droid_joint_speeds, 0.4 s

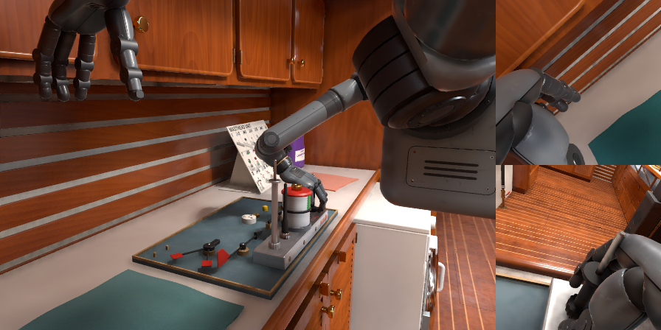R joints 72 73 -95 106 112 -97 -120, 393 -351 63, -11 -30 -95, -98 21 5, 38, tips 16 20 123, 26 73 124, 6 76 125, -13 41 62. L joints 61 138 -39 141 114 -54 35, 428 335 398, 0 0 -100, -100 0 0, 96, tips 17 13 122, 29 -106 123, 6 -107 125, -18 -107 121. Torso joints 762. Base. Camera 47 630 390, 49 -85 -20, -87 -50 -1

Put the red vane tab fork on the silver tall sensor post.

[0.04, 0.02, 0.05, 0.04, 0.05, -0.04, 0.01, 0.56, 0.002, -0.005, 0.000, -0.001, 0.007, 0.000, 0.000, 0.006, 0.000, 0.000, -0.001, 0.006, 0.00, 0.00, 0.00, 0.00, 0.00, 0.00, 0.00, 0.00, 0.000, 0.000, 0.000, 0.000, 0.000, 0.000, 0.000, 0.000, 0.000, 0.000, 0.000, 0.000, 0.000, 0.000, 0.000, 0.000]
